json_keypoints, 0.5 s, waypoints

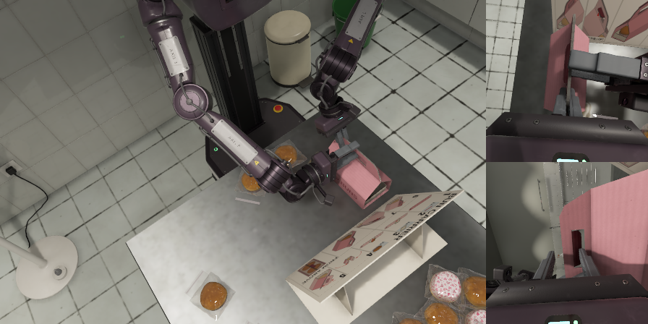R 595 8 160, 9 100 0, 0 0 -100, 45. L 551 16 129, 43 0 -90, 1 -100 0, 4. Base. Camera 1021 -476 1159, -50 19 -84, 56 82 -15
{"right": {"points": [585.0, -111.7, 160.2, 595.2, 7.9, 192.2, 595.3, 7.7, 127.5]}, "left": {"points": [499.3, 15.2, 237.5, 550.9, 4.0, 129.1, 550.7, 27.6, 129.1]}, "base": [0.0, 0.0, 0.000]}

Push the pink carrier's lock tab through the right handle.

{"right": {"points": [584.5, -99.6, 156.3, 595.2, 17.2, 197.5, 595.3, 22.0, 133.0]}, "left": {"points": [499.5, 13.5, 235.7, 550.2, 2.6, 126.9, 550.1, 24.6, 126.9]}, "base": [0.1, -0.1, 0.000]}
